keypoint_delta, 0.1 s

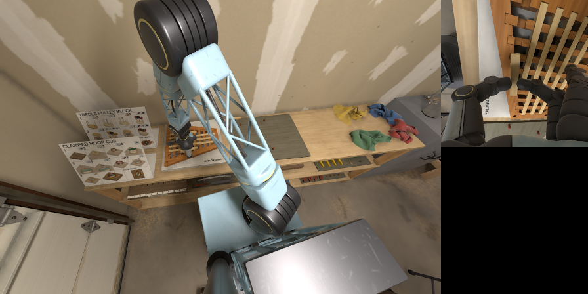R -207 821 509, -4 99 14, -26 -15 95, 9, tips 0 -17 158, 30 106 171, 0 14 160, -30 105 171. Base. Head -16 57. Camera 930, 0 84 54, 100 0 0

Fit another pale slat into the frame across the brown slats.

R437504493500499510508501494t500503499i500500500m500496498r500500500 B500500500
